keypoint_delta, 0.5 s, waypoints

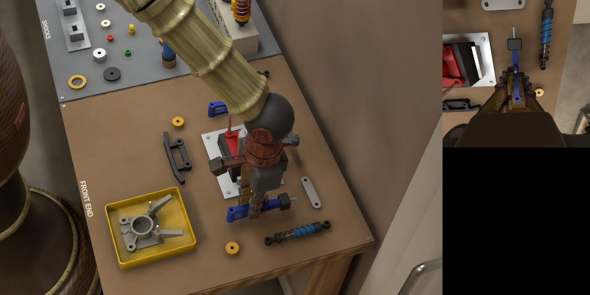R 86 1149 672, -4 100 -2, 30 0 -95, 10. Camera 1191, 2 82 58, 100 -2 0

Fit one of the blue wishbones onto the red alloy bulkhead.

R496425509519499498487499513
